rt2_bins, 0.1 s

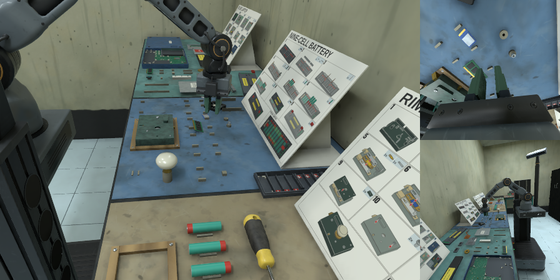R 188 -514 865, 0 0 -100, -36 -93 0, 20. Base. Camera -597 -371 1225, 85 -15 -51, -15 -99 4

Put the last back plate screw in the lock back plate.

0 127 121 128 128 128 153 201 128 128 128
